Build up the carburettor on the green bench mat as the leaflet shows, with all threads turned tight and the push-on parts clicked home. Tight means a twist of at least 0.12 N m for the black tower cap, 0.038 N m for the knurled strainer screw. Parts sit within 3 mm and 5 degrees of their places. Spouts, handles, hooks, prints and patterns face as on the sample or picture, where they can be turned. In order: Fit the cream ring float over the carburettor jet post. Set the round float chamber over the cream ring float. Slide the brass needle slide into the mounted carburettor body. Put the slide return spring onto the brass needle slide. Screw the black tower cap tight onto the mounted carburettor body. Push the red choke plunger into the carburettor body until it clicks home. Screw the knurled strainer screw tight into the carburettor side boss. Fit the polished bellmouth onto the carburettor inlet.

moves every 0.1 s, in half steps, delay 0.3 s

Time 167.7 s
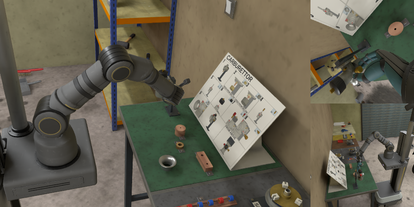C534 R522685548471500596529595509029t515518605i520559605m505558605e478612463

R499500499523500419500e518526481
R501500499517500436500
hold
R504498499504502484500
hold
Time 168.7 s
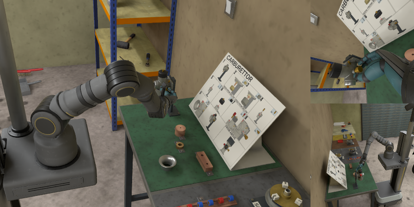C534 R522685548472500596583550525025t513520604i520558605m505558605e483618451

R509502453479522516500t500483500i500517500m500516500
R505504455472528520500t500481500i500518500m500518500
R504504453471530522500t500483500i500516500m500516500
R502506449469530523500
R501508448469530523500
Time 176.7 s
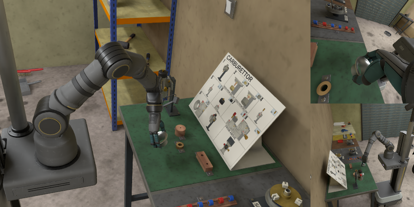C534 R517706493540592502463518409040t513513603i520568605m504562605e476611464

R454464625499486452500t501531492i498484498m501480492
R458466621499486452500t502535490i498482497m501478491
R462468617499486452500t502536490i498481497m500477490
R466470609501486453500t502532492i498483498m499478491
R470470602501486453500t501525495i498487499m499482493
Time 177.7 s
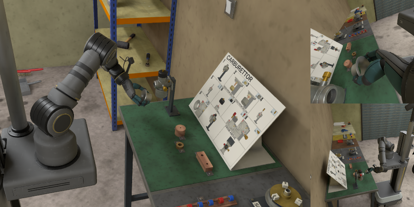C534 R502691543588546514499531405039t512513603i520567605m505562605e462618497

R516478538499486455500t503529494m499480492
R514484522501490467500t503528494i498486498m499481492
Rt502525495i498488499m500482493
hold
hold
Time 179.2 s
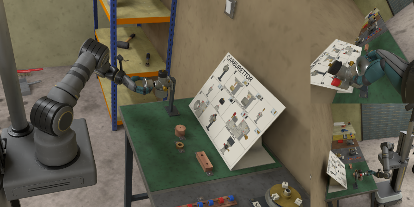C534 R504685556597510524521526406039t512513603i520567605m505562605e454628508

R516500501
R520498503
R520498503
R517498503t502530493i498485498m500481492
R514500503t502533491i498483497m500479491
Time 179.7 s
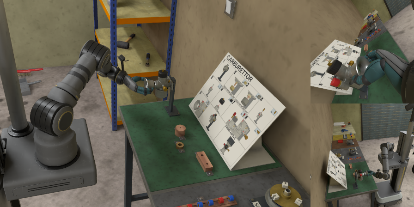C534 R506685556597511521518526405040t513512603i519568605m505562605e455630509

R514498503t503537489i498481497m500477490
R514498503
R517498503
R520498503500500500500
R520498503
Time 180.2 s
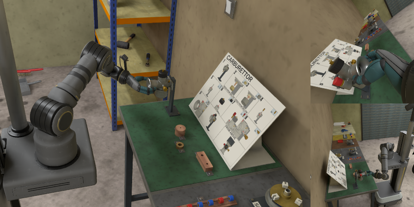C534 R508685557597511521518526405038t513513603i520567604m506562605e455631509

R520498503
hold
hold
R511498500t503536488i498482497m498480492
R506498497
R501498496
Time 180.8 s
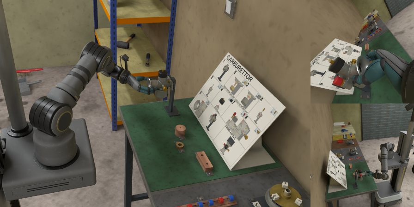C534 R509685557597512521518526405038t513513603i520567604m507562605e456631509

R499498496
R497498494
hold
R499498496
hold
hold
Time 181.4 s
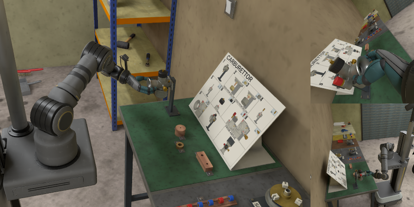C534 R509685557597512521518526405038t513514603i520566604m506562605e456631509

Rt502528493i498487499m499484495
Rt501510499i499496500m500494499
Rt500499500i500501500m500501500
R499498496500500500500t500499500
Rt500499500i500501500m500502500
Ri500501500m500502500
Rt500496500i500505500m500507500
Rt500490501i500512501m500513500
Rt500483500i499518500m500517500
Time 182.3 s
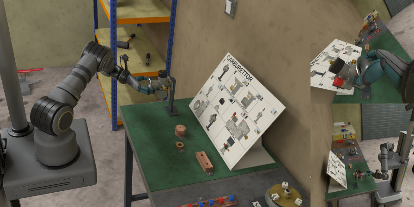C534 R509685557597512521517526405044t513510603i520569604m506564605e456631509

Rt500485500i499510501m500514500
Rt500493500i500504500
Rt500500501i500498500
hold
hold
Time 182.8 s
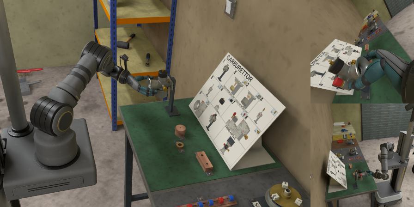C534 R509685557597512521517526405078t513493604i520585605m506582605e455631509

R480498495
R457494489
R433490483500500503500
R423486476497500509500
R426482459495500520500
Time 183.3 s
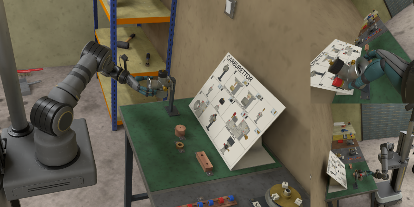C534 R507685556597512521518525405076t513495605i520583605m506584605e455631509

R434478439492500534500
R442470419491502541500
R446466409491502541500
R455468414492502534500
R464474431495502526500
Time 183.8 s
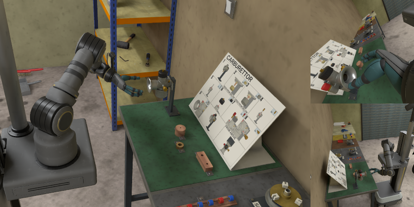C534 R492682549595524521515525404076t513495605i520583605m506584605e453622505

R478484456496502516500
hold
hold
hold
hold
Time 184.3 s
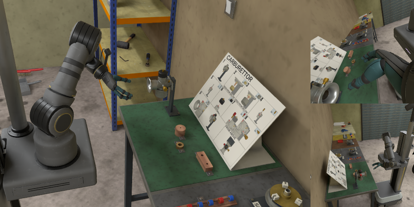C534 R483678535588544519510523403076t513495605i520583605m506584605e451607491

hold
hold
hold
hold
hold
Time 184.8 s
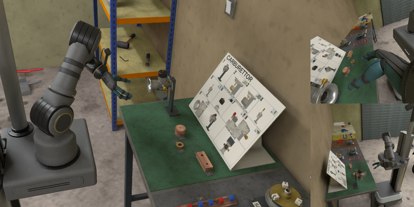C534 R483678534588544519509523403076t513495605i520583605m506584605e451606491

hold
hold
hold
hold
hold
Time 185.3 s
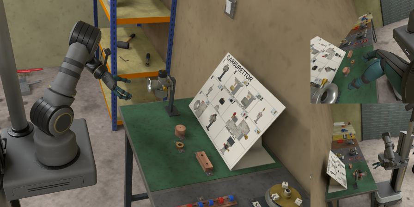C534 R483678534588544519509523403076t513495605i520583605m506584605e451606491

done
